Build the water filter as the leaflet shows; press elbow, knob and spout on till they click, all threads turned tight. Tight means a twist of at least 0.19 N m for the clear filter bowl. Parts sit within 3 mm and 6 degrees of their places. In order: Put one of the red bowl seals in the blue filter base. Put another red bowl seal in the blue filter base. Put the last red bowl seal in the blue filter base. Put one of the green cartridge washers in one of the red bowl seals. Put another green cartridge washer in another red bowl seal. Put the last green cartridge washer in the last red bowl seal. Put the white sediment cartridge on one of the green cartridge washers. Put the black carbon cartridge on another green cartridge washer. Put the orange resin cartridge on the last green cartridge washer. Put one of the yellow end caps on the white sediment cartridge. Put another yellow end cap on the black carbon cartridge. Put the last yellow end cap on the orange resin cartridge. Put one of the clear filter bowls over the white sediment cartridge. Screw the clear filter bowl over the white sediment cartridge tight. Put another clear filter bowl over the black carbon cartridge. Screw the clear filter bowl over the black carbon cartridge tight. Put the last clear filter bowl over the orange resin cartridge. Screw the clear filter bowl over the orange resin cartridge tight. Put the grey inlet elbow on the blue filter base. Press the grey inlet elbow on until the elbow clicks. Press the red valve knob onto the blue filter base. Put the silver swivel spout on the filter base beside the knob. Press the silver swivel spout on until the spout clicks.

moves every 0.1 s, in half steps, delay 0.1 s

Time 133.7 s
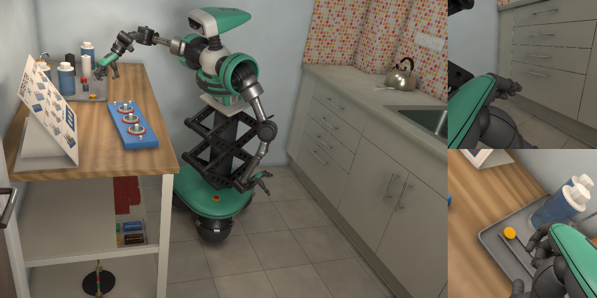C528 R376655688504600499419502442027t516518606i516576607m506543574r490540566l479539560e405618788 L597775678582555519488548413096t515512623i521394624m504394625r487393622l472396602e574685653

B503523425
B503522429
B503519437
B502515449
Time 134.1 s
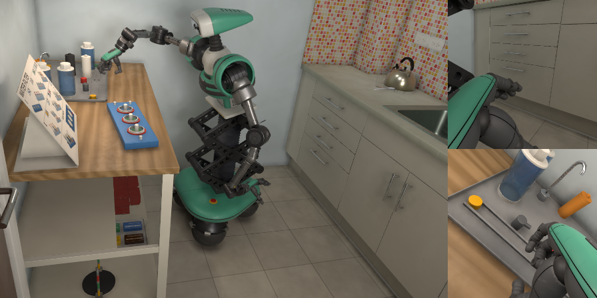C528 R374655710504600498409502460027t516518606i516576607m506543574r490540566l479539560e423618803 L588775655584555502470548418096t515512623i521394624m504394625r487393622l472396602e560685636

B501510464
B501505481
hold
hold
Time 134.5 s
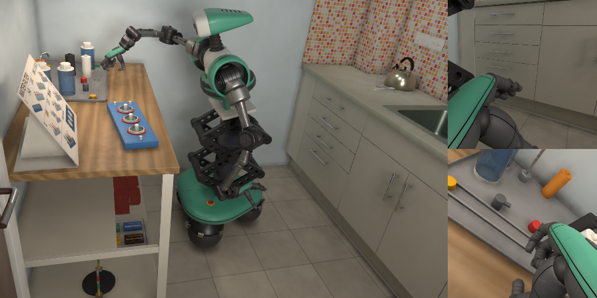C528 R375655725503600497404502472027t516518606i516576607m506543574r490540566l479539560e433618810 L580775643583555491460549422096t515512623i521394624m504394625r487393622l472396602e551685628

hold
hold
R501476502
R500452509
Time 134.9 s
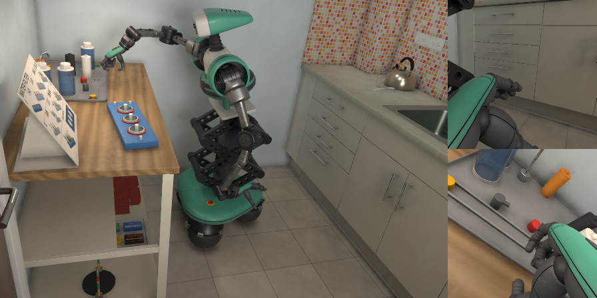C528 R374655725503600497404502472027t516518606i516576607m506543574r490540566l479539560e433618810 L579775642583555491460549423096t515512623i521394624m504394625r487393622l472396602e551685628

R497436536500504500500
R496440571500510500500
R493458601501514502500
R494482616503516501500
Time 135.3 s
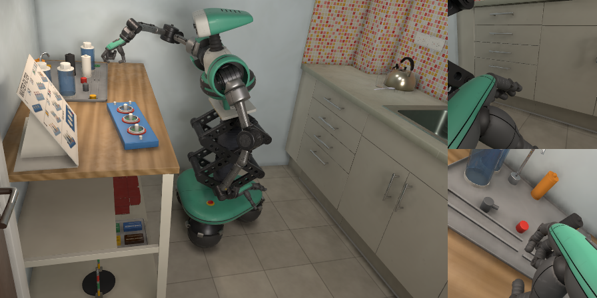C528 R374645732503600497403502475027t516518606i516576607m506543574r490540566l479539560e435616812 L580775642583555491459549423096t515512623i521394624m504394625r487393622l472396602e551685628

R487498620503516501500
R480502619503516501500e553510548
R466500615503516501500e543506535
R456498610503516501500
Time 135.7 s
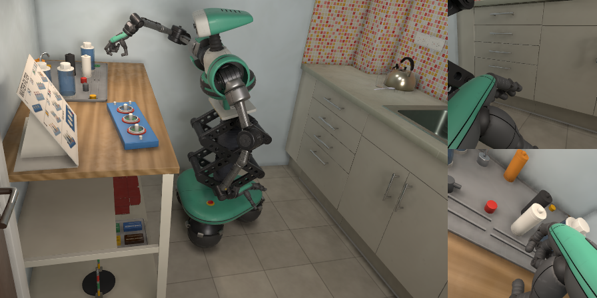C528 R372643755502600498401501486027t516518606i516576607m506543574r490540566l479539560e446618823 L580775642583555491460549422096t515512623i521394624m504394625r487393622l472396602e551685628

R440500601503516501500
R426500592501516502500
R415500582501514502500
R410498576503514501500
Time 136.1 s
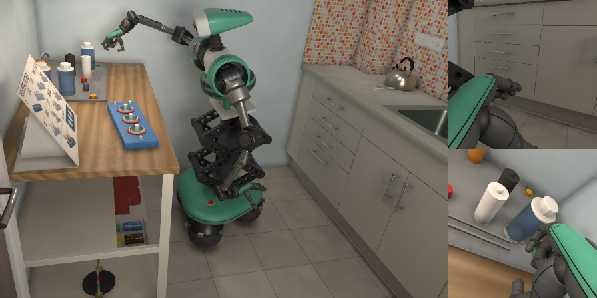C528 R363643774501600499400501495027t516518606i516576607m506543574r490540566l479539560e449619826 L580775642583555491459548422096t515512623i521394624m504394625r487393622l472396602e551685628

R405500572503514501500
R406504569502512503500e455486461
R412524564502512503500
R426546556502510503500
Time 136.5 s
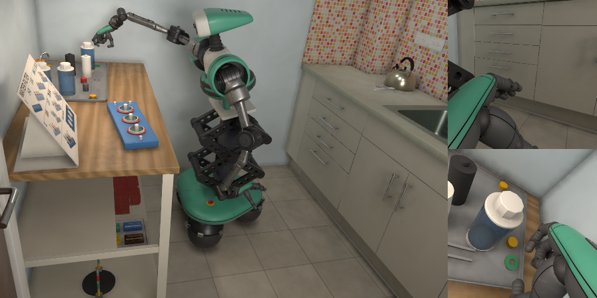C528 R342643791501600499400501505027t516518606i516576607m506543574r490540566l479539560e442618819 L579775642583555491459549423096t515512623i521394624m504394625r487393622l472396602e551685628

R452582534
R478602515
R494596501501502502500
R499570498
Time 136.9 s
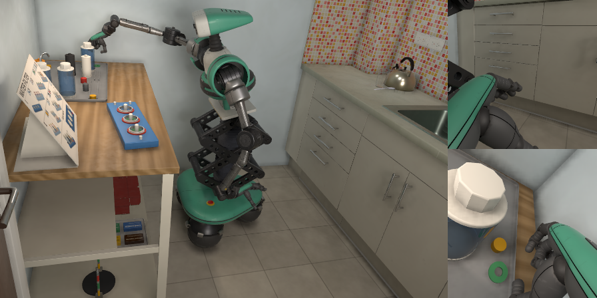C528 R332654799501600500400501510027t516518606i516576607m506543574r490540566l479539560e437621815 L579775642583555491460549423096t515512623i521394624m504394625r487393622l472396602e551685628

R501538497
hold
hold
hold
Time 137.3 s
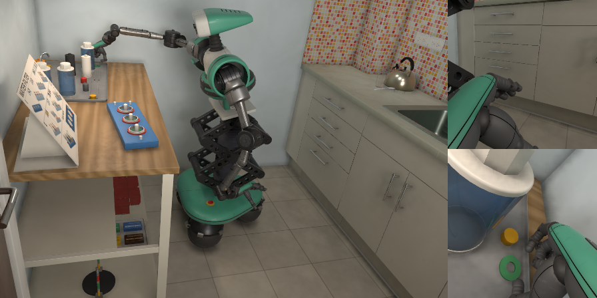C528 R332667799500600500401500511027t516518606i516576607m506543574r490540566l479539559e438624816 L579775642583555491459549423096t515512623i521394624m504394625r487393622l472396602e551685628

R499502498
R499506498
R501510497
R501512497
R499512498
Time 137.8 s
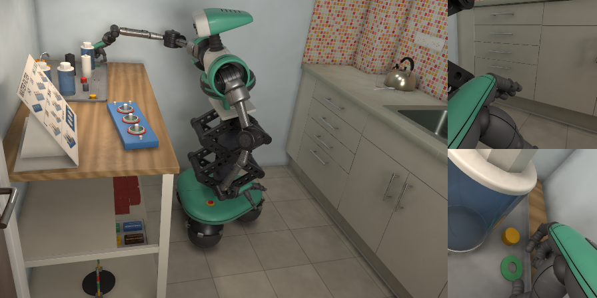C528 R332668799500600500401500511027t516518606i516576607m506543574r490540566l479539560e438625816 L580775642583555491460549423096t515512623i521394624m504394625r487393622l472396602e551685628

R498512497
R499510498
R501510497500498500500
R500510500
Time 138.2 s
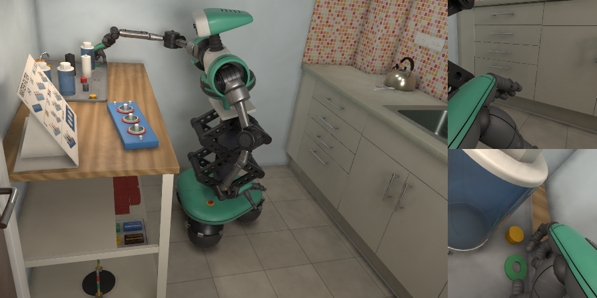C528 R332670799500600500401500511027t516518606i516576607m506543574r490540566l479539560e438625816 L579775642583555491459549423096t515512623i521394624m504394625r487393622l472396602e551685628

R499512498
R499512498
R500512500e500496500
R500512500
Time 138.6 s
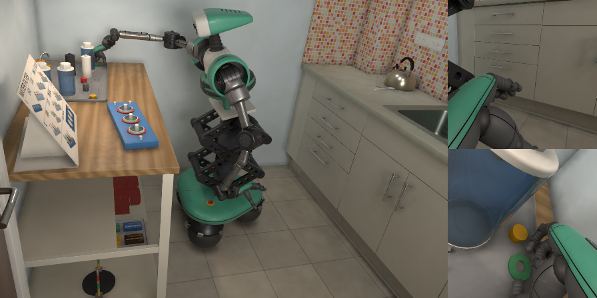C528 R331673798500600500401500510027t516518606i516576607m506543574r490540566l479539560e438626816 L580775642583555491459549423096t515512623i521394624m504394625r487393622l472396602e551685628

R501510502
R502510499
R500500500
Rt501499500
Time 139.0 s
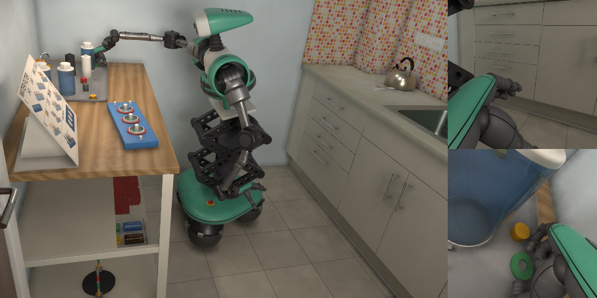C528 R332674798500600500401500510027t515518606i516576607m506543574r490540566l479539560e438626816 L580775642583555491459548423096t515512623i521394624m504394625r487393622l472396602e551685628

hold
hold
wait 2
Rt501504500i501496500
hold
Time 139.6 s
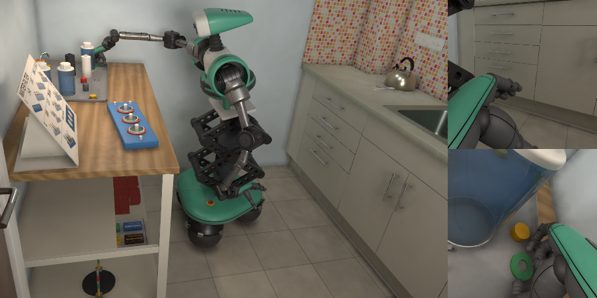C528 R331674798500600500401500510027t516518606i516576607m506543574r490540566l479539560e438626816 L580775642583555491459549423096t515512623i521394624m504394625r487393622l472396602e551685628

R501502502t500504500i500495500
Rt500503500i500495500
hold
Rt500499500i500499500
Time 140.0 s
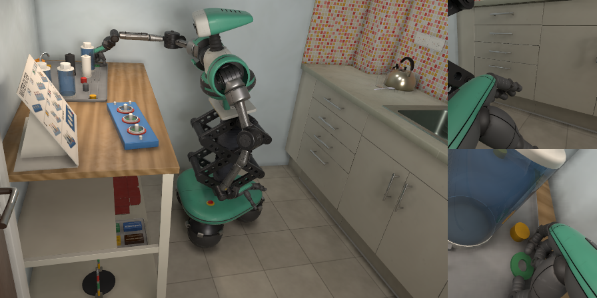C528 R332674798500600500401500510021t517521606i517571607m506543574r490540566l479539560e438626816 L580775642583555491459549423096t515512623i521394624m504394625r487393622l472396602e551685628

Rt500502499i501497499m500500497r500500497l500500498
Ri500498499
Rt500504499i500496499m500500497r500500497l501500497
Rt500504499m500500497r500500497
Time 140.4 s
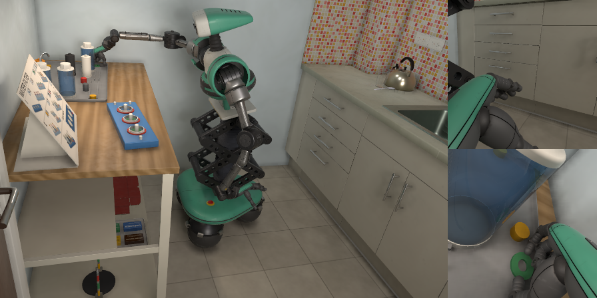C528 R332674799500600500401500510020t517522606i517571607m506543571r490540563l479539557e438626816 L580775642583555491459548423096t515512623i521394624m504394625r487393622l472396602e551685628

Rm500500497r500500497l501500498
Rm500500497r500500497l500500498
hold
Rm500500497r500501498l500500498
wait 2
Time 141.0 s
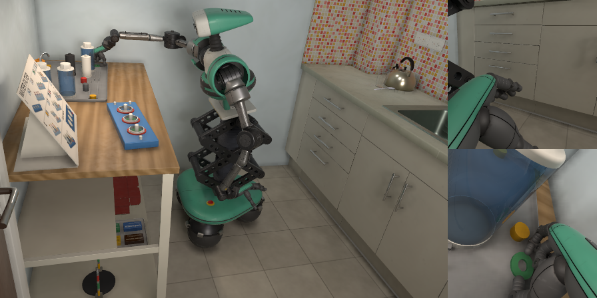C528 R332674799500600500401500510020t517522607i517571607m506543567r490540560l479540554e438626816 L580775642583555491459549423096t515512623i521394624m504394625r487393622l472396602e551685628

R500494500m500501498r499501499l500501499
R500482500
R500464500
R500442500
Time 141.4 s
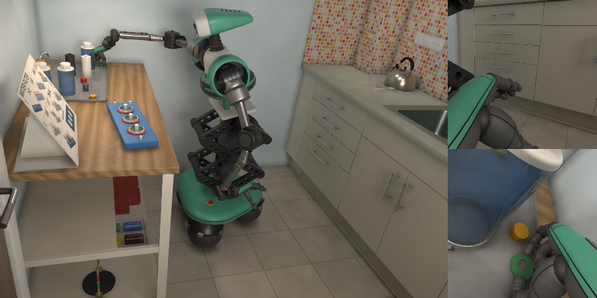C528 R332673799500600500401500510020t517522606i517570607m506544565r490541558l479540553e438625816 L580775642583555491459549423096t515512623i521394624m504394625r487393622l472396602e551685628

R500414500
R502392499
R504380495
R514386488e497460490
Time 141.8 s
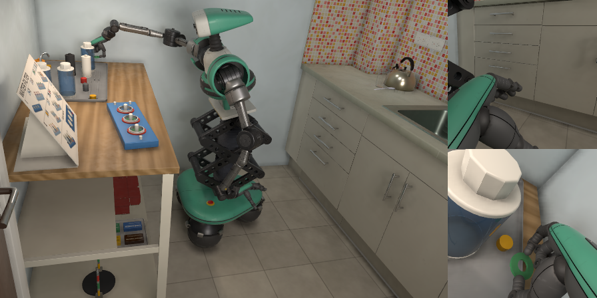C528 R332657799500600500400500510020t517522606i517570607m506544564r490541558l478541553e437621815 L580775642583555491459549422096t515512623i521394624m504394625r487393622l472396602e551685628

R539414464500492500500
R565446440500482500500
R582476426500478500500
R587490421500478500500
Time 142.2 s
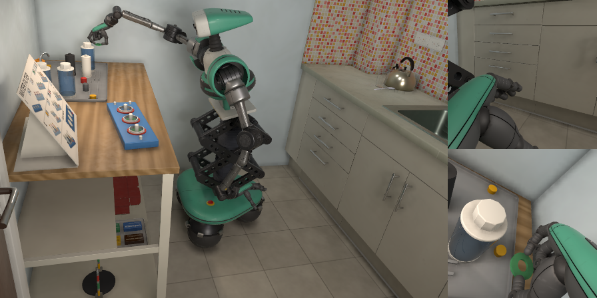C528 R339640792499600500400499504020t517522606i517570607m506544564r490541558l478541553e439616817 L579775642583555491459549423096t515512623i521394624m504394625r487393622l472396602e551685628

R589500418499476498500
R590502415499476498500
R591502417499476498500
R591502417499476498500e521498516
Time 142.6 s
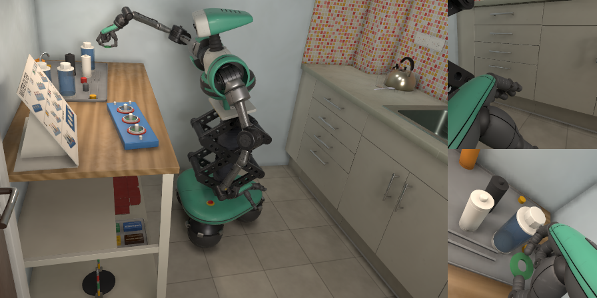C528 R356638776499600500401499489020t517522606i517570607m506544564r490541558l478541553e446618823 L580775642583555491459549423096t515512623i521394624m504394625r487393622l472396602e551685628

R589500418499476498500
R590500415499478498500
R590504415499478498500
R590502415499476498500
